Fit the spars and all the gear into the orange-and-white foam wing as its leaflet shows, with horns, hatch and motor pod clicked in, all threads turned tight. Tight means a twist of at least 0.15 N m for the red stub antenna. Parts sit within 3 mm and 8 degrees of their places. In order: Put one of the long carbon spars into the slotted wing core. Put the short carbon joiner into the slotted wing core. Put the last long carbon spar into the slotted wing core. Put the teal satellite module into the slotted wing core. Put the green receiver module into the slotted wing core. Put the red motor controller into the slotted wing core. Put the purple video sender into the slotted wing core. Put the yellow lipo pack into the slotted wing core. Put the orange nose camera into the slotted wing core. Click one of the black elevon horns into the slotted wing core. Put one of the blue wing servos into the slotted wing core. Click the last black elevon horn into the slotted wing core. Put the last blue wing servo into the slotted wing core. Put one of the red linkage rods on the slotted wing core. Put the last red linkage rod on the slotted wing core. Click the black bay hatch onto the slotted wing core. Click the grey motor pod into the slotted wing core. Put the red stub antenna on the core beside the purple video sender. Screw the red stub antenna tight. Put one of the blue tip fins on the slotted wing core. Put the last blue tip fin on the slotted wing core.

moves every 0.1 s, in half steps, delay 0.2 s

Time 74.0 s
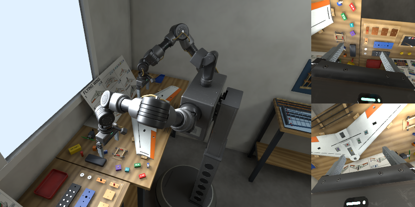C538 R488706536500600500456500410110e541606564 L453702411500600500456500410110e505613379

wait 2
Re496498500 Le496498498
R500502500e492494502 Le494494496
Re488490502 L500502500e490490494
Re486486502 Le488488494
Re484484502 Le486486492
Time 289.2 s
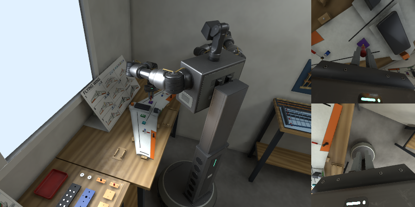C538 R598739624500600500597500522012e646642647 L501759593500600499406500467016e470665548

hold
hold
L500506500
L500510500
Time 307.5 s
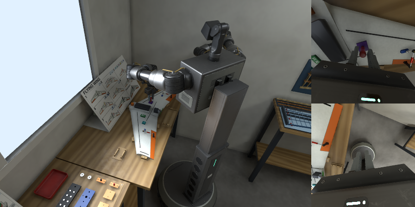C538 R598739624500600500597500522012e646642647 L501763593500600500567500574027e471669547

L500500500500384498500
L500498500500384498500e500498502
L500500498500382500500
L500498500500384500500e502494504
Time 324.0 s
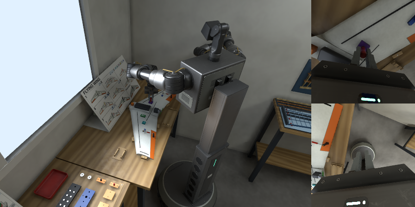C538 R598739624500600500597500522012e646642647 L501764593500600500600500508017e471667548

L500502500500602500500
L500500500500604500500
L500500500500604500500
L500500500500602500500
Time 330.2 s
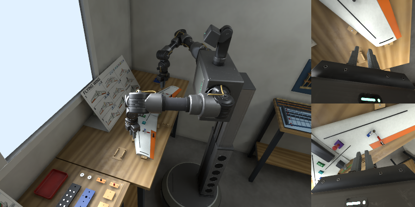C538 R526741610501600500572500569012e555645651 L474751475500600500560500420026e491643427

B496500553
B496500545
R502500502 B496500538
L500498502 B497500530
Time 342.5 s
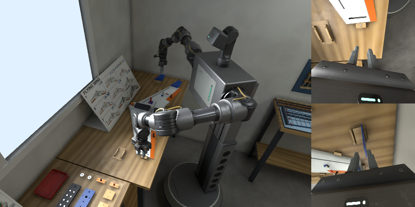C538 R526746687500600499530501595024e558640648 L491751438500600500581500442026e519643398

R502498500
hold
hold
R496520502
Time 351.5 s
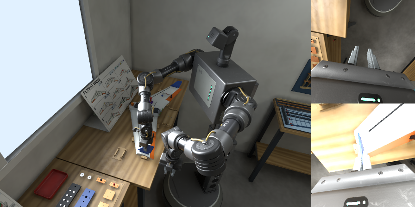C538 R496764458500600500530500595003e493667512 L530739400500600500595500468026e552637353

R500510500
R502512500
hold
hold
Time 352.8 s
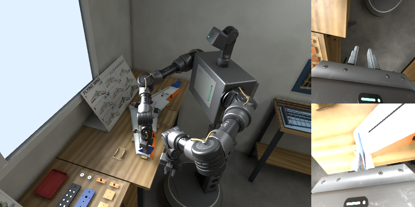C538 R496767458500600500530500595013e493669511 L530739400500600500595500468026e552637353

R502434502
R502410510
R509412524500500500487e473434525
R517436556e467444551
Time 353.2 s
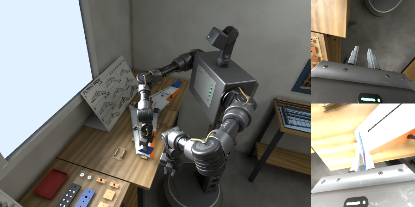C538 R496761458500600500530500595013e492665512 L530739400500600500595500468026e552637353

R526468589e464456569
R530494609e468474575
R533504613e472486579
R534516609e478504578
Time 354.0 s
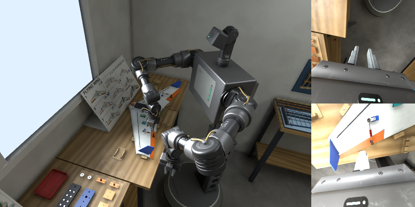C538 R507752492499600500530501595000e481654537 L530739400500600500595500468026e552637353

R506556522e507556524
R504534508
R502514502
hold
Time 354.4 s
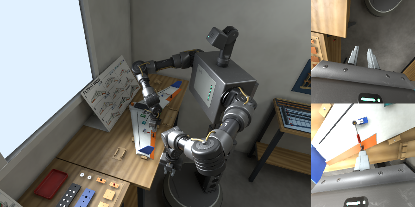C538 R509763499500600500530500595000e482665545 L530739400500600500595500468026e552637353

R500500500
hold
R498504500
R498512500
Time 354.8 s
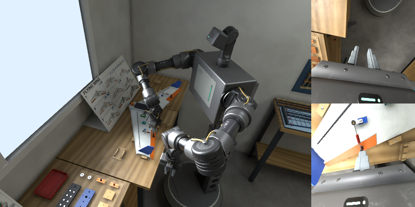C538 R509764499500600500530500595000e482667545 L530739400500600500595500468026e552637353

R498518500
R500518500
R500516500
R502520502
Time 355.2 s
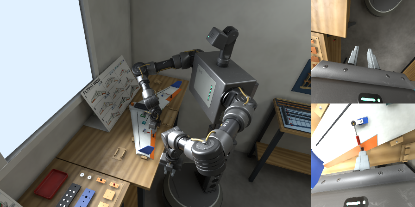C538 R509767499500600500530500595000e483668546 L530739400500600500595500468026e552637353

R502522502
R500522502
R500518502
R500514502
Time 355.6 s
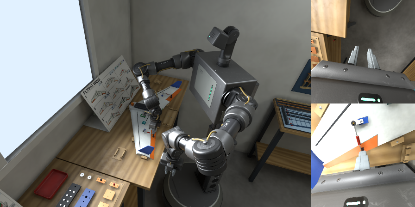C538 R509767499499600500530501595000e483669546 L531739400499600500595501468026e552637353

R502506502
R502500502
R500498500
hold
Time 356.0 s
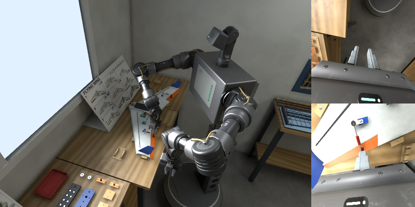C538 R509767499499600500530500595000e483669546 L530739400500600500595500468026e552637353

R502498500
hold
hold
R500474516
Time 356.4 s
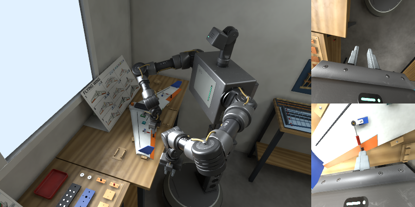C538 R509766499500600500530500595000e483668546 L530739400500600500595500468026e552637353

R501450538
R502448570
R506466596
R505480614e500478606
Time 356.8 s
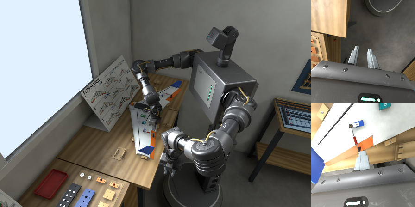C538 R509762502500600500530500595000e482665549 L530739400500600500595500468026e552637353

R505490616e505480616
R505496620
R505500618
R505502618
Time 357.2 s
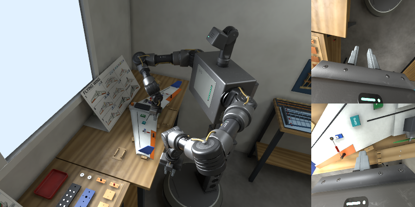C538 R511756523499600500530500595000e481660569 L530739400500600500595500468026e552637353

R505504616
R506510610
R506516602
R504522582
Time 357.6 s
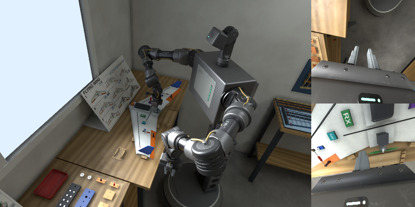C538 R512757549500600500530500595000e490659596 L530739400500600500595500468026e552637353

R503526558
R501520528
hold
hold
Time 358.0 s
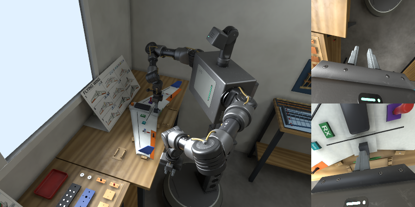C538 R513761564500600500530500595000e503660615 L530739400500600500595500468026e552637353

hold
hold
hold
R500508502e496498496
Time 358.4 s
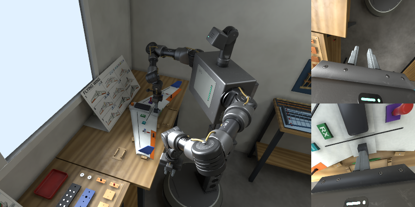C538 R513762564500600500530500595000e504660616 L530739400500600500595500468026e552637353

R500516500500498500500e496504494
R500520500
R500518500
R500518500
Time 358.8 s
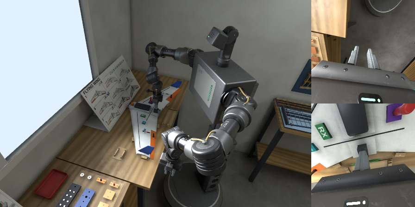C538 R513764564500600500529500596000e503660616 L530739400500600500595500468026e552637353

R500524500
hold
hold
R500518500
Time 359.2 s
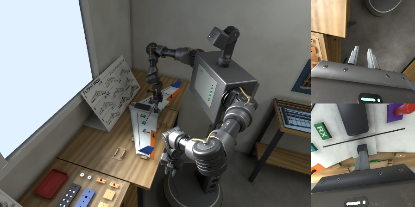C538 R513764564499600500529500596000e503661616 L531739400499600500595501468026e552637353

R500512500
R500504500
R500498500
hold
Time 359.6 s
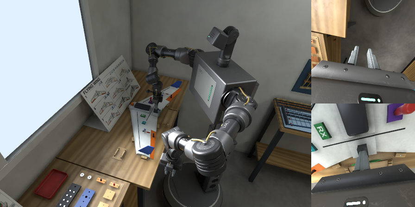C538 R513764564500600500529500596000e503661616 L531739400499600500595501468026e552637353

hold
hold
R482480506
R460466513
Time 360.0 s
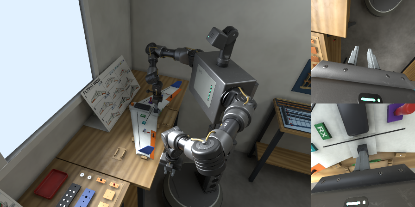C538 R513764564500600500529500596000e503661616 L530739400500600500595500468026e552637353

R427470522
R407486528
R401498530
R409506528
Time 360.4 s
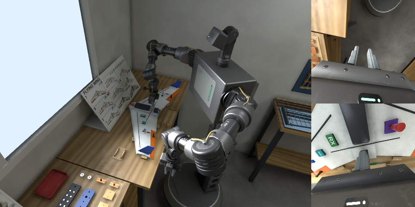C538 R503759567500600500530500596000e505656618 L530739400500600500595500468026e552637353

R425514522e490494490
R448520515
R472516507
hold
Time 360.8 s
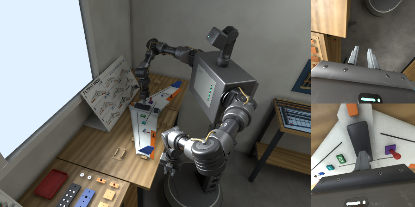C538 R487761573500600500530500596000e505654619 L530739400500600500595500468026e552637353

hold
hold
hold
R502508500
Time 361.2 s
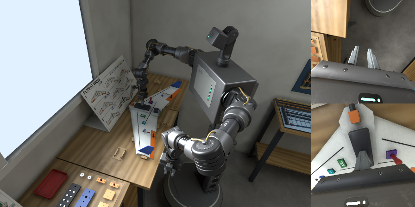C538 R485762573500600500529500596000e504655618 L530739400500600500595500468026e552637353

R502516500
R502520500
R500518500
R500518500
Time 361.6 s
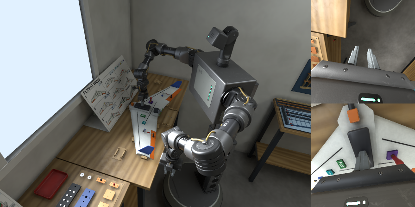C538 R485764573500600500530500596000e504655617 L530739400500600500595500468026e552637353

R500522500
R500524500
hold
R500518502
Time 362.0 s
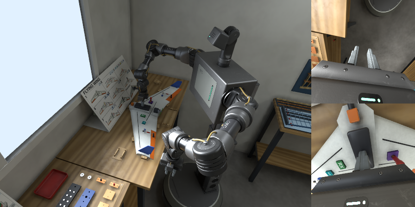C538 R485765573499600500530500596000e503656617 L531739400499600500595501468026e552637353

R500512502
R500504502
R500498500
hold
R500498500
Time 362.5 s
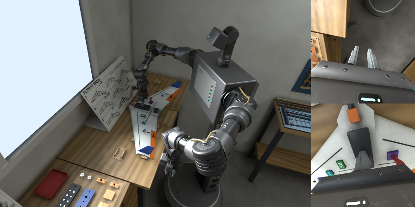C538 R485765573500600500529500596000e503656617 L530739400500600500595500468026e552637353

hold
hold
hold
R516476506
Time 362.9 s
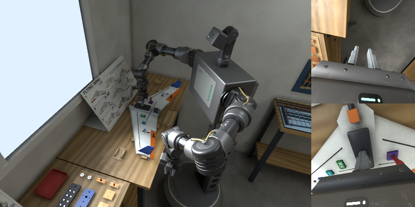C538 R485764573500600500530500596000e503656617 L530739400500600500595500468026e552637353

R536456513
R566458521
R591476528
R605490532
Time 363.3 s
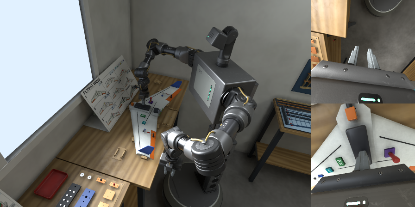C538 R488760574500600500530500596000e506654620 L530739400500600500595500468026e552637353

R605496536e559498547
R605500542
R601500548
R597500558
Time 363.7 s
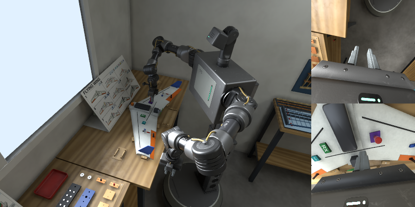C538 R507757580499600500530500596000e517653630 L530739400500600500595500468026e552637353

R588500568
R582500580
R572500586
R566502592
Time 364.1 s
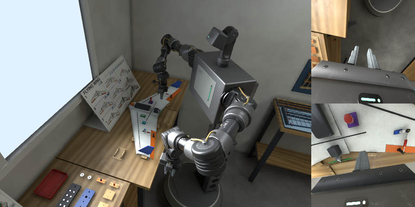C538 R526757591500600500530500596000e536652642 L530739400500600500595500468026e552637353

R562504593
R556512587
R550520579
R535532561
